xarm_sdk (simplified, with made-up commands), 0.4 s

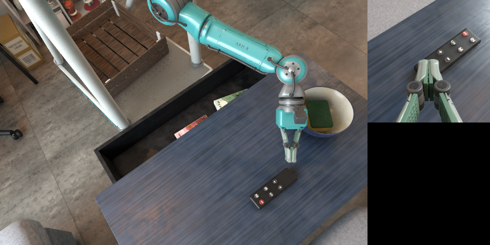R 999 -36 641, 56 -60 -57, -73 -68 0, 0. Camera 1039 -356 1357, -41 24 -88, 69 71 -13
arm.set_servo_cartesian([999.5, -35.7, 641.1, 180.0, -54.9, -46.9])
arm.set_gripper_position(0)

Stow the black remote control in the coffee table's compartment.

arm.set_servo_cartesian([1008.4, -45.8, 615.5, 179.8, -55.1, -46.7])
